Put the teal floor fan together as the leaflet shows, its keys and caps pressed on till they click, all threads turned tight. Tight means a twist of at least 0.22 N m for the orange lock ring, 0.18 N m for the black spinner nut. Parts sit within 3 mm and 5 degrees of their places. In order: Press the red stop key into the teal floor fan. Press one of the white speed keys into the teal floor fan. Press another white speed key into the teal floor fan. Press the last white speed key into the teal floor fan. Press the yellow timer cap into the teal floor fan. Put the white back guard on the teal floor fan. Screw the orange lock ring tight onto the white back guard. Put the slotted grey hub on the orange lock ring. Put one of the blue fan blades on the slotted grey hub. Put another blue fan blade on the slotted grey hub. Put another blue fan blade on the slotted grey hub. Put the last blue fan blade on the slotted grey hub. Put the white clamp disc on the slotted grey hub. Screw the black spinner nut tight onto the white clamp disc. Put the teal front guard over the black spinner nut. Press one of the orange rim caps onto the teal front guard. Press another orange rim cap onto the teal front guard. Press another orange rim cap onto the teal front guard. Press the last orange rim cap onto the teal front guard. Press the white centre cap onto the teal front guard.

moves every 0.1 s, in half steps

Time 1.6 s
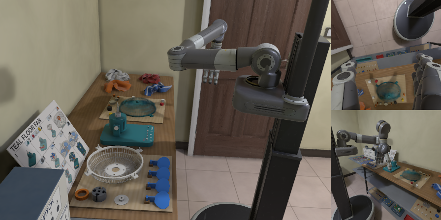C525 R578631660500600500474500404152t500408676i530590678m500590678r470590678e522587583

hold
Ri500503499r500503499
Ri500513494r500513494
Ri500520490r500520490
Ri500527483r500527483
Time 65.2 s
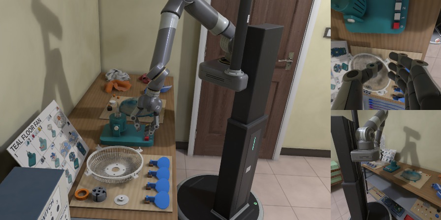C525 R484662542480598500598520499014t500480675i530516677m500517677r470517677e521517600

R504504469499500504500t500499501i500503501m500502501r500502501
R504504469500500506500
R504502466500500506500
R504502466500502506500
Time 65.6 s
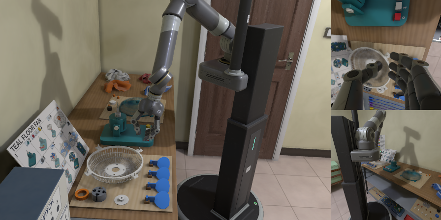C525 R485663535476597500597524499016t500479675i530519678m500518678r470519678e522519593

R502504467500500506500
R502504467500500506500
R504504466499500507500
R504504466
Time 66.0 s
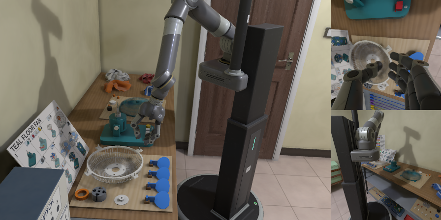C525 R485664527472596500596528499016t500479676i530519678m500519678r470519678e524521587

R504506469499500504500
R501506469500500506500
R504508469500500506500
R502508467500500506500
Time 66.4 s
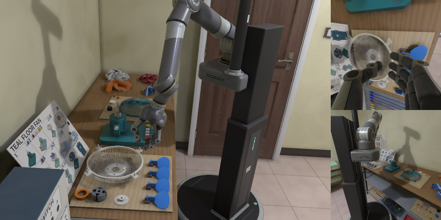C525 R486666520469595500595531499017t500479676i530519678m500519678r470519678e526524581

R504510469500500506500
R503514470500502506500
R503518473499500504500
R502522477499500504500
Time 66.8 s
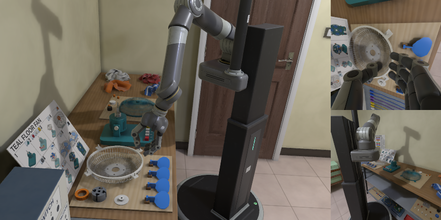C525 R486669513465594501594535498017t500479676i530519678m500519678r470519678e527529575

R502524489
R501520493
R501516499
R500512500
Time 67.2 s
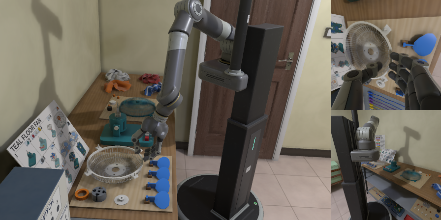C525 R487674511464593501593536498017t500479676i530519678m500519678r470519678e527533571

hold
hold
hold
R504524501i500499500
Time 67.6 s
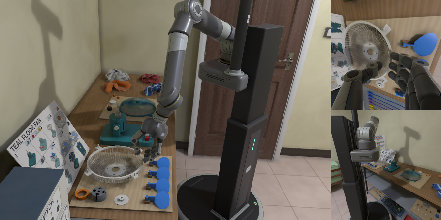C525 R487674511464593501593536498017t500479676i530519678m500519678r470519678e527533571

R507546501500498500500
R506550500
R501540499
R501528501e493524493
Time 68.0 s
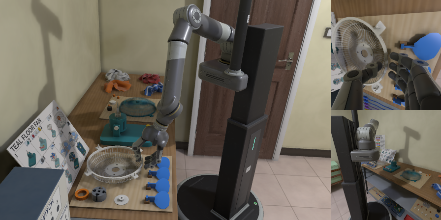C525 R487684511464593501593536499017t500479676i530518678m500519678r470519678e527540568

R501518501
hold
R500502500
hold
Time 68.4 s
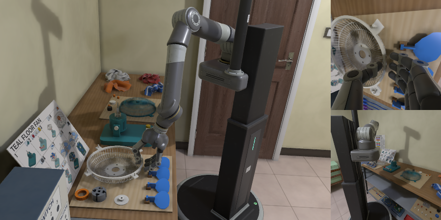C525 R487687511464593500593536499017t500479676i530518678m500519678r470519678e526542567

hold
Rt500503500i500496500m500495500r500495500
Rt500504500i500495500
Rt500504500i500495500m500494500r500494500
Rt500504501i500495500m500494500r500494500
